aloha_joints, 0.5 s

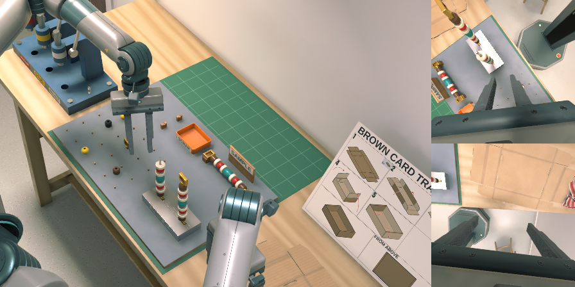R joints 111 74 -88 116 -74 107 -135, 463 -440 272, 0 0 -100, 0 -100 0, 128. L joints 107 34 -105 111 -69 68 -41, 530 74 165, -9 -25 -96, -92 38 -1, 37. Torso joints 674. Base. Camera -8 -986 1480, 40 54 -74, 84 -54 5
[1.866, 0.588, -1.831, 1.938, -1.207, 1.185, -0.709, 0.29, 1.943, 1.285, -1.533, 2.024, -1.296, 1.874, -2.358, 1.00, 0.674, 0.000, 0.000, 0.000]

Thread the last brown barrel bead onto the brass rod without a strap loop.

[1.768, 0.659, -1.857, 1.978, -1.251, 1.244, -1.163, 0.27, 1.943, 1.286, -1.534, 2.024, -1.296, 1.874, -2.358, 1.00, 0.674, 0.000, 0.000, 0.000]
